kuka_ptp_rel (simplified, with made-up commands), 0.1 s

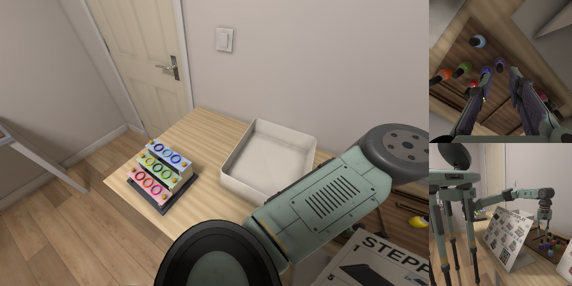R joints 53 108 93 64 73 96 46, 274 -626 941, 0 1 -100, -29 96 0, 31. Torso joints 618. Base. Camera 236 4 1348, 69 3 -73, 5 -100 0

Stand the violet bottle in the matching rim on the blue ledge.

PTP_REL {A1 0.06, A2 -0.16, A3 0.11, A4 0.07, A5 0.10, A6 -0.17, A7 -0.09}
